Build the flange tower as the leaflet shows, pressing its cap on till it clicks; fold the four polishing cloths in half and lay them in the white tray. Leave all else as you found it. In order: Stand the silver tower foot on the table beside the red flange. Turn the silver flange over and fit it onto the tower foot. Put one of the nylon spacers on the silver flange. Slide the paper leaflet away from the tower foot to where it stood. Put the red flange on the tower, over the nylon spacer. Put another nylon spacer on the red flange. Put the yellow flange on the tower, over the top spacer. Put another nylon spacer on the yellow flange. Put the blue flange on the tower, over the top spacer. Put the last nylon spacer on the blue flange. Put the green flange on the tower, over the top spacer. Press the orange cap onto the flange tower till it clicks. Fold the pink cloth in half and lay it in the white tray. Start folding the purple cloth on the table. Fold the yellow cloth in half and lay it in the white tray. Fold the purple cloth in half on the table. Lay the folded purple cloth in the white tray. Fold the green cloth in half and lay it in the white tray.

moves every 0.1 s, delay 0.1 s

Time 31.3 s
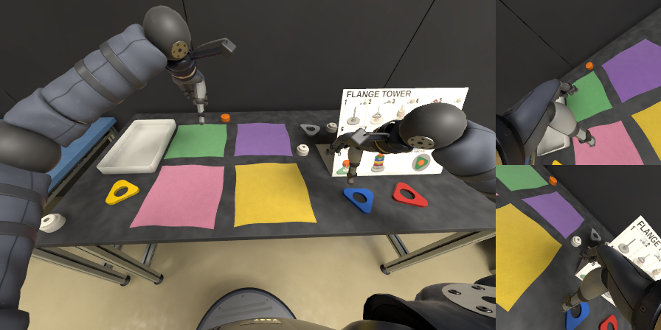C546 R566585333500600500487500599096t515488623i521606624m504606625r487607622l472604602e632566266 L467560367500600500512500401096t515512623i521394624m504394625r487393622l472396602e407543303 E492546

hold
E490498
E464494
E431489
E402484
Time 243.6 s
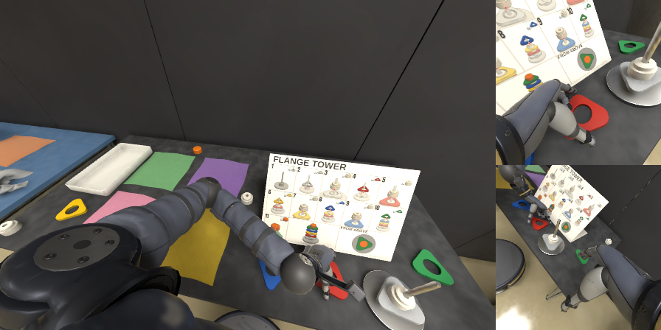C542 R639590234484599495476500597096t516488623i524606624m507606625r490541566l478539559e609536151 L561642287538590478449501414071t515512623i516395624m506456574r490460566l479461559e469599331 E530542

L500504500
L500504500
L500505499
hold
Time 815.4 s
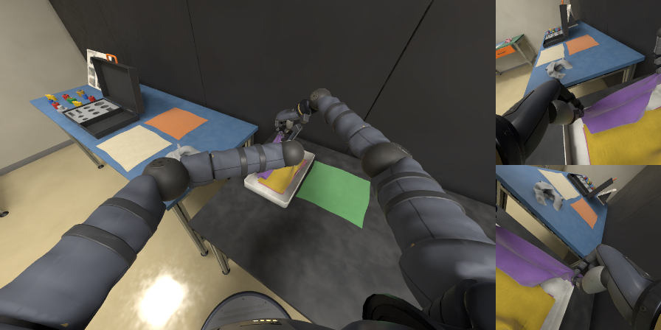C546 R540612410497599511413492548000t516539623i517554624m507545563r490543556l478541551e582568319 L514616367512593536586508450000t512458625i517445627m506455563r490457556l478458551e456569308 E492546

R509510495500503499500 L506509496500502499500
R511508493499503499500 L506509495499503498500
R510507492499503498500 L505509495499503498500
R510507492499503498500e515501494 L506510496499503498500
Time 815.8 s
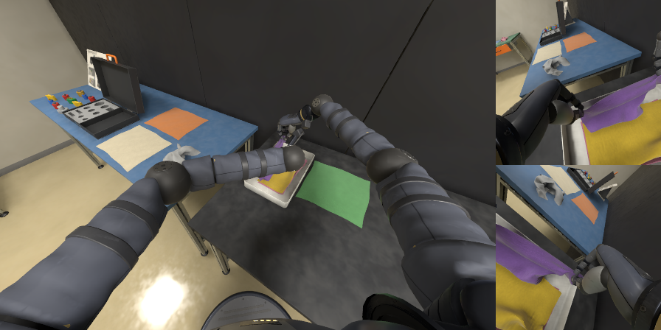C546 R543616408499599511415494552000t516539623i517554624m507545563r490543556l478541551e585571317 L517619366515593535585506447000t512458625i517445627m506455563r490457556l478458551e456571308 E492546

R510509492499502498500e513501494 L506510496499503498500
R510508493499502498500e510502495 L507509495499502499500
R510509494499502498500e509502495 L507508495499502498500
R510509494499502498500 L507509495499502498500
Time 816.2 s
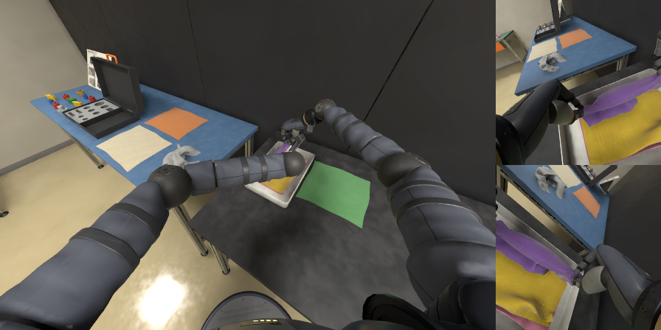C546 R548620405503600509416497555000t516539623i517554624m507545563r490543556l478541551e591572314 L520624364518593533583504444000t511458625i517445627m506455563r490457556l478458551e457574307 E492546

R510509493498502498500 L506509495498502498500
R509509493498502498500 L506509495498503498500
R510509493499503498500 L506508496499503498500
R507507495499502499500 L504506497499501498500
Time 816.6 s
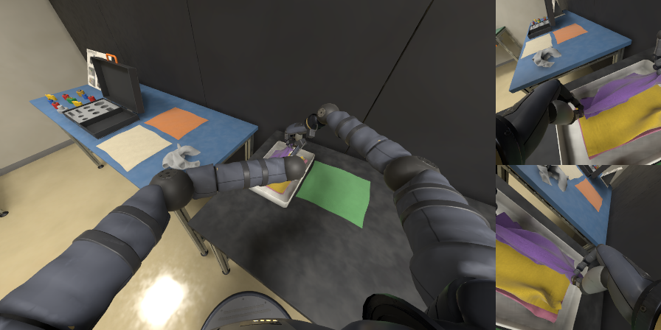C546 R552624402506600507418501558000t516539623i517554624m507545563r490543556l478541551e594573312 L523627362522593530581500441000t511458625i517445627m506455563r490457556l478458551e457576306 E492546

R505504497499501499500 L503504497
R502502499 L502502499500501499500
L500500500500501500500
hold
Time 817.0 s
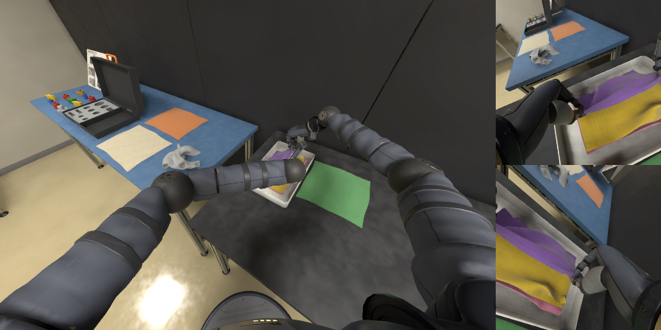C546 R554626400507600506419502559000t516539623i517554624m507545563r490543556l478541551e596573311 L524629361524593529580498440000t511458625i517445627m506455563r490457556l478458551e457577306 E492546

hold
hold
R502501498 L502501498
R504503496500501500500 L503503497499501499500
R506506495499501499500 L505504496
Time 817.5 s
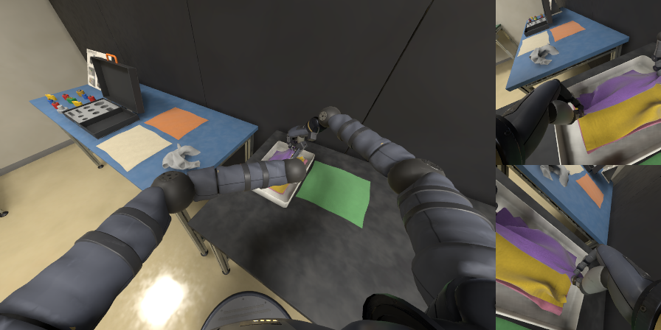C546 R555626400507600506419502559000t516539623i517554624m507545563r490543556l478541551e597574310 L525629360524593529580498440000t511458625i517445627m506455563r490457556l478458551e458577306 E492546

R507508494499501499500 L506504495499501499500
R508508493499502499500 L506505495499502498500
R509507493499502499500 L506505495499502498500
R508507493499501499500 L506505495499502499500
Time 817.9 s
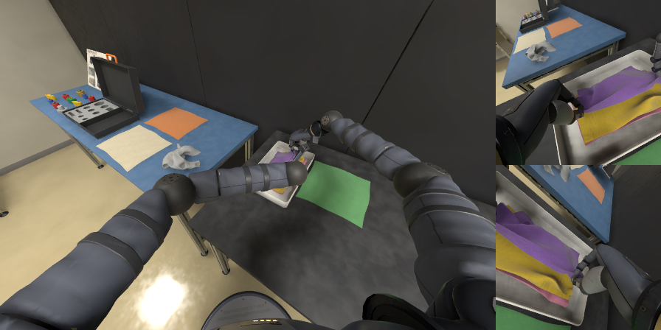C546 R558629397509600504421504561000t516539623i517554624m507545563r490543556l478541551e599575308 L527631358527593527578495438000t511458625i517445627m506455563r490457556l478458551e458579305 E492546

R508508492499501499500 L507505495
R509508493499502499500 L506505495500501499500
R508507493 L506505495499502499500
R506505495500501499500 L504504496
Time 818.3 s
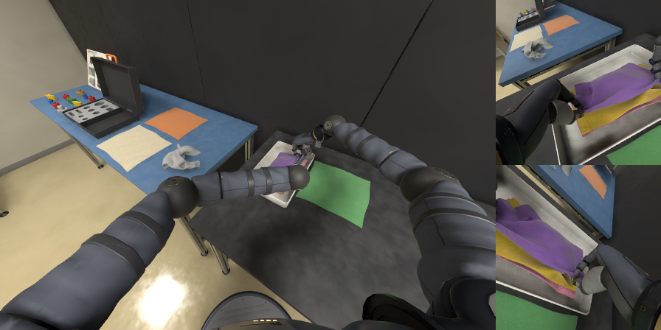C546 R562633394510599503422506562000t516539623i517554624m507545563r490543556l478541551e602576306 L530634356528592525577494436000t511458625i517445627m506455563r490457556l478458551e459580304 E492546

R504503497 L503502497
R502502498
hold
hold
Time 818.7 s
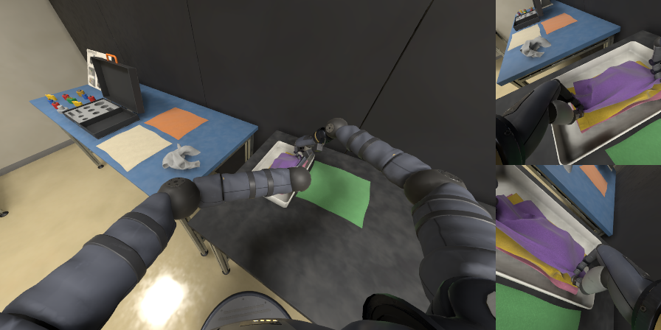C546 R564634393511599503423507563000t516539623i517554624m507545563r490543556l478541551e604576304 L531634355529593524576493436000t511458625i517445627m506455563r490457556l478458551e460581304 E492546

hold
R497496502500500501500 L497496501501500500500
R493492505501500501500 L494492504e495493504
R490488507501500502500 L491488506501500501500
R488486509502499502500 L489485507502499502500
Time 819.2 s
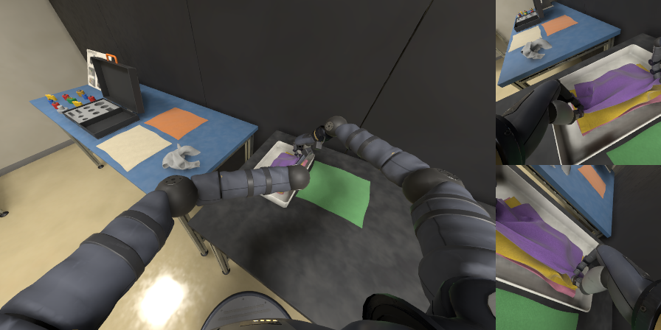C546 R562632394510599503422505563000t516539623i517554624m507545563r490543556l478541551e603576305 L530632356529592525576494436000t511458625i517445627m506455563r490457556l478458551e459580305 E492546

R487485509502499502500 L489483508502499503500
R488484509502499502500 L490483507502499503500
R489484508502498502500 L490482506502498502500
R489484507502498502500 L491481506502498502500
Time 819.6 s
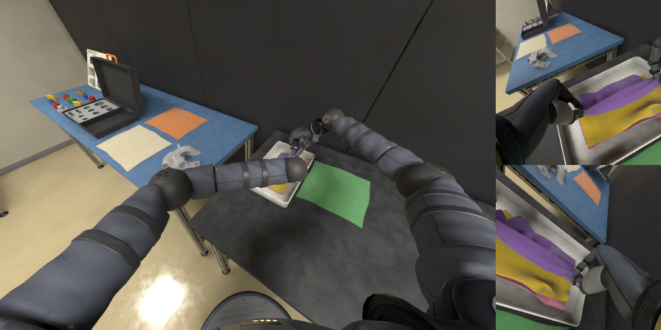C546 R556625398506600506421501562000t516539623i517554624m507545563r490543556l478541551e600574308 L525625360525593529578499437000t511458625i517445627m506455563r490457556l478458551e456576306 E492546

R489484507501498502500 L492480506502498502500
R489484507501498502500 L492481505501498502500e498486504
R489483508502498502500 L491481505501498502500
R489483507502498502500 L492480505502498502500
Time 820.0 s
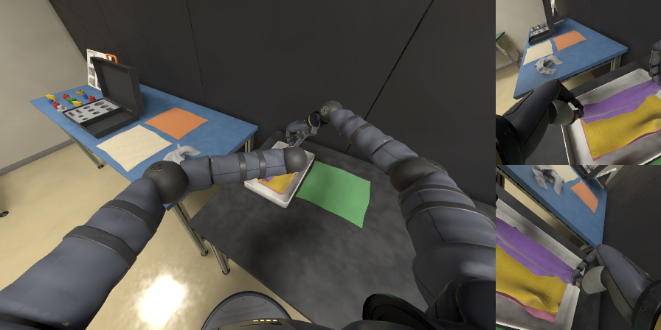C546 R552618402503600508419497559000t516539623i517554624m507545563r490543556l478541551e597573310 L521617362521593531579503439000t511458625i517445627m506455563r490457556l478458551e455571308 E492546

R492483505501499502500 L494479503
R495482503501499501500 L497479502500499501500
R497482502 L499478501500499501500
R498482501500499500500e499489503 L500478500e501482503
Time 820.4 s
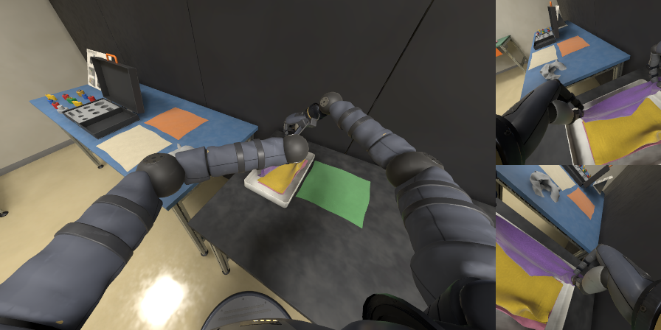C546 R548611404501599510418495557000t516539623i517554624m507545563r490543556l478541551e595570313 L519607364519593533581505441000t511458625i517445627m506455563r490457556l478458551e454567309 E492546

R498481501 L500478500500499500500e501476503
R498481501500499500500 L499478500e499477502
R497482501 L499478500500499500500e499480501
R498482501500499500500 L499479500500499500500e501479501
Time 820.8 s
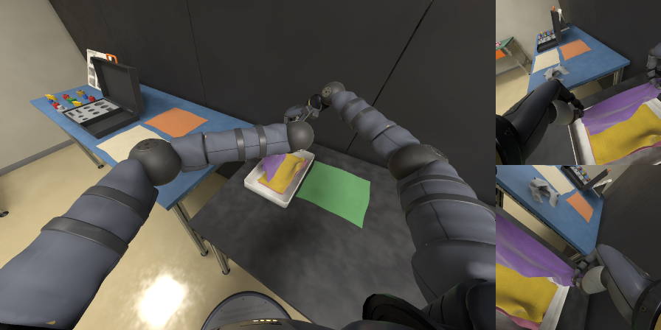C546 R547603404500599510418495556000t516539623i517554624m507545563r490543556l478541551e594566314 L519598364518593533581505442000t511458625i517445627m506455563r490457556l478458551e454558310 E492546

R499486501 L500484500500499500500e502484501
R499491500e499496501 L500489500e501491500
L500494500
hold
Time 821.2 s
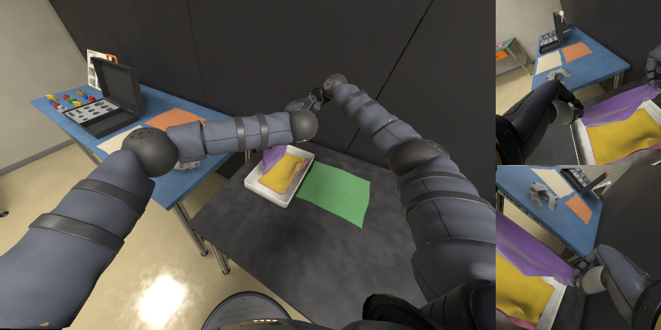C546 R547598405500599510417495556000t516539623i517554624m507545563r490543556l478541551e593563315 L519592364518592534582505443000t511458625i517445627m506455563r490457556l478458551e454551310 E492546

hold
R500499500
hold
hold
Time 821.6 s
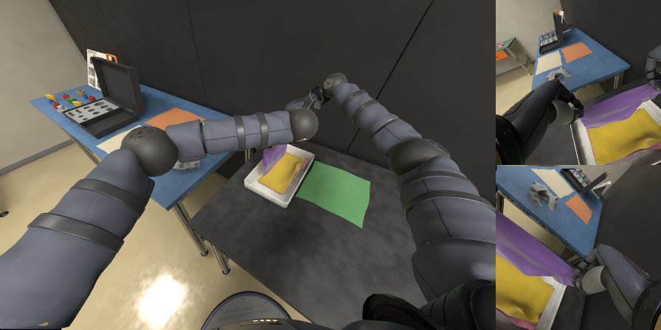C546 R547597405500599510417495556000t516539623i517554624m507545563r490543556l478541551e593563315 L519592364518592534582505443000t511458625i517445627m506455563r490457556l478458551e454551310 E492546

hold
hold
hold
hold
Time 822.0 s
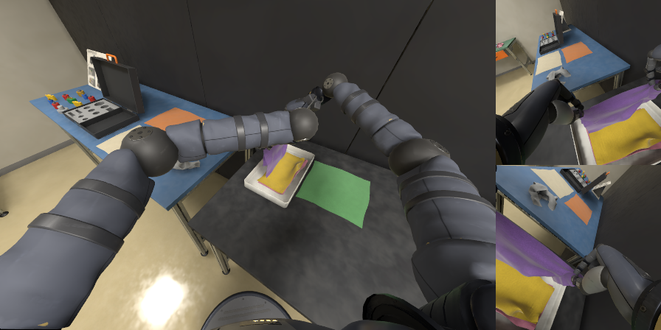C546 R547597405500599510417495556000t516539623i517554624m507545563r490543556l478541551e593563315 L519592364518592534582505443000t511458625i517445627m506455563r490457556l478458551e454551310 E492546

hold
hold
B500500497
B500500489
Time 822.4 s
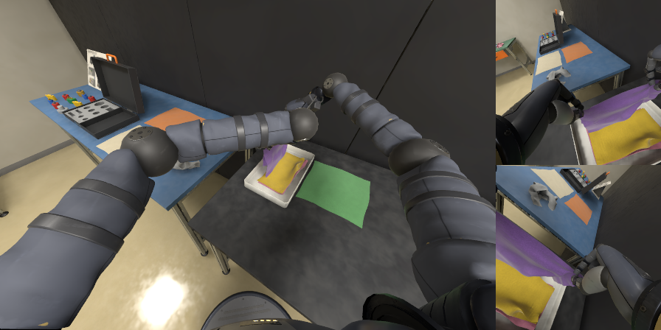C546 R547597405500599510417495556000t516539623i517554624m507545563r490543556l478541551e593563315 L519592364518592534582505443000t511458625i517445627m506455563r490457556l478458551e454551310 E492546

B500500478
R502500499 B500500467
R503500499 L502500499 B500500457
L502500499 B500500449
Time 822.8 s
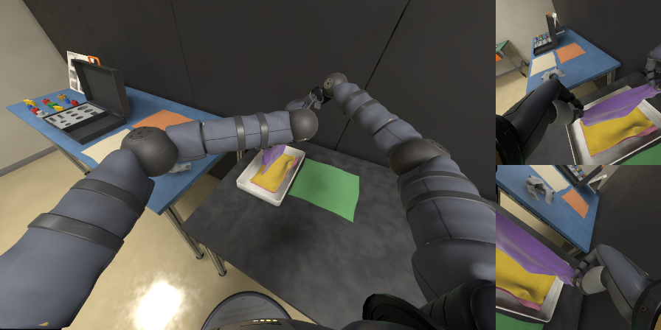C546 R547598404501599510417495556000t516539623i517554624m507545563r490543556l478541551e592563316 L519592364518592534582505443000t511458625i517445627m506455563r490457556l478458551e453551309 E492546

B500500442
R501500500 B500500435
L501499499 B500500429
R501499499 B500500425
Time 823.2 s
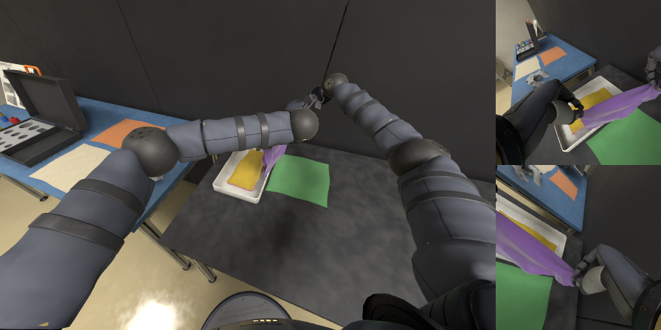C546 R548598405500599510417495556000t516539623i517554624m507545563r490543556l478541551e591563317 L519592364518592534582505443000t511458625i517445627m506455563r490457556l478458551e452551309 E492546

R501499499 B500500422
B500500421
B500500421
B500500422
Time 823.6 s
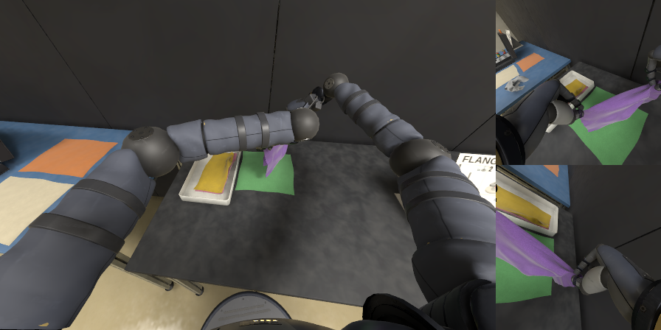C546 R548598404500599510417495556000t515539623i517554624m507545563r490543556l478541551e590563317 L519592364518593534582505443000t511458625i517445627m506455563r490457556l478458551e452551309 E492546

R500500499 B500500424
B500500429
B500500435
R498499500 B500500441
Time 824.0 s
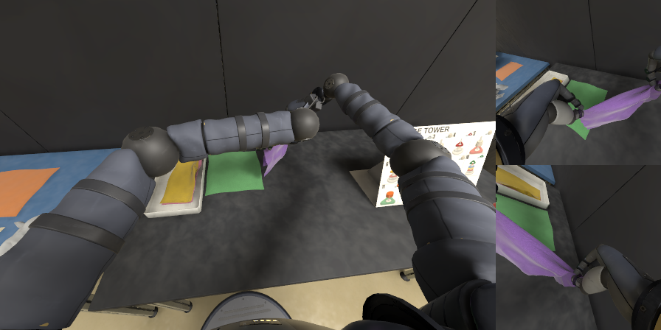C546 R548598404500599510417494556000t515539623i517554624m507545563r490543556l478541551e591563317 L519592364517593534582505443000t511458625i517445627m506455563r490457556l478458551e452551309 E492546

B500500448
L498500500 B500500457
B500500467
R498500500 B500500477
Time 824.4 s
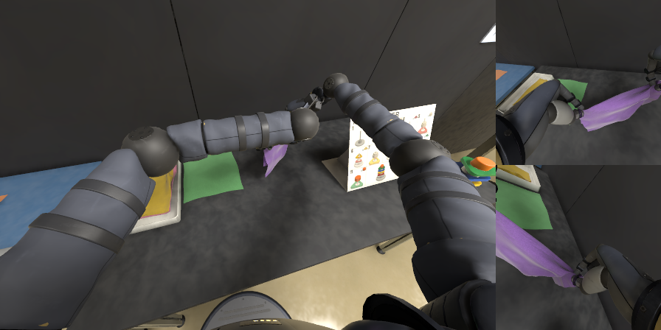C546 R547598404500599510417494556000t515539623i517553624m507545563r490543556l478541551e592563316 L519592364517593534582505443000t511458625i517445627m506455563r490457556l478458551e453551310 E492546

B500500488
R497500500 L497500500
hold
hold
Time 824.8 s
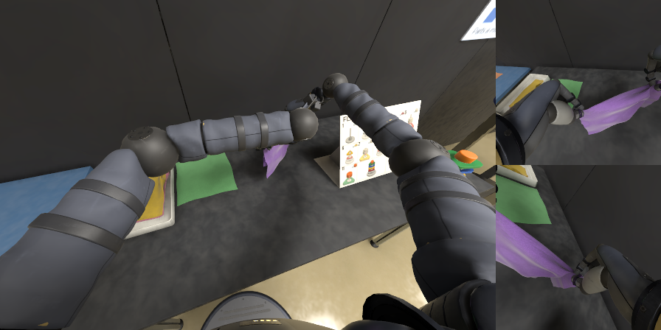C546 R547598405500599510417494556000t515539623i517553624m507545563r490543556l478541551e593563315 L519592364517593534582505443000t511458625i517445627m506455563r490457556l478458551e454551310 E492546

hold
R501499500
hold
hold
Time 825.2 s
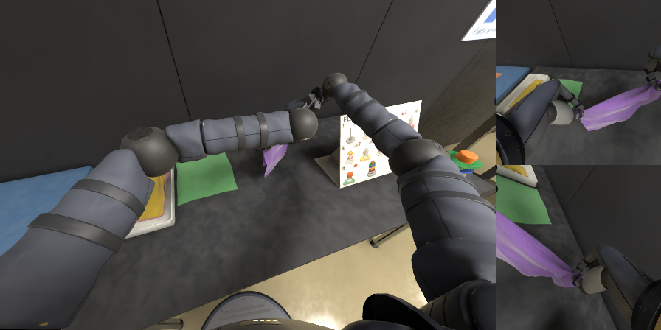C546 R547598405500599510417495556000t515539623i517553624m507545563r490543556l478541551e593563315 L519592364518592534582505443000t511458625i517445627m506455563r490457556l478458551e454551310 E492546

hold
hold
hold
hold
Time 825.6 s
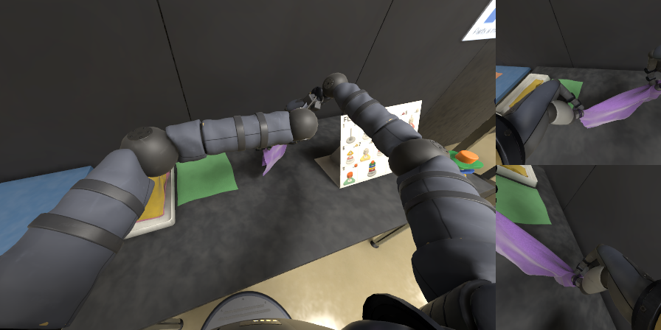C546 R547597405500599510417495556000t515539623i517553624m507545563r490543556l478541551e593563315 L519592364518592534582505443000t511458625i517445627m506455563r490457556l478458551e454551310 E492546

hold
hold
hold
hold
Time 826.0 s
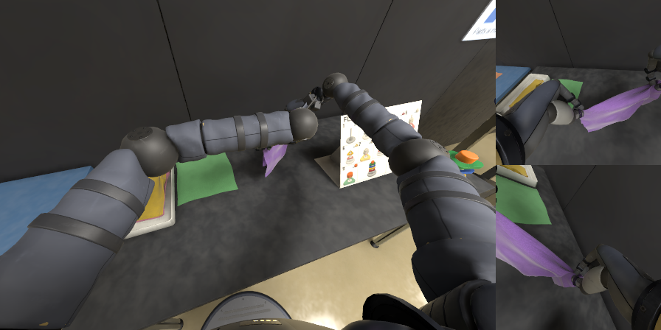C546 R547597405500599510417495556000t515539623i517553624m507545563r490543556l478541551e593563315 L519592364518592534582505443000t511458625i517445627m506455563r490457556l478458551e454551310 E492546

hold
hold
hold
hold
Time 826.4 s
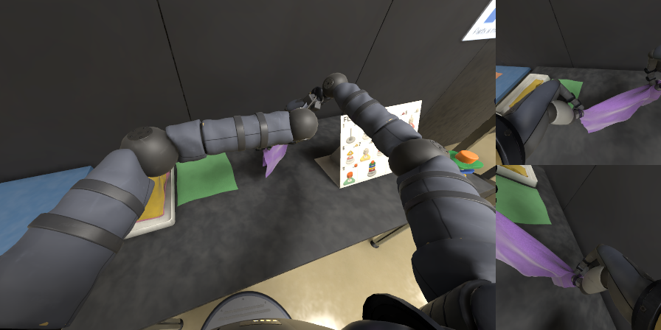C546 R547597405500599510417495556000t515539623i517553624m507545563r490543556l478541551e593563315 L519592364518592534582505443000t511458625i517445627m506455563r490457556l478458551e454551310 E492546

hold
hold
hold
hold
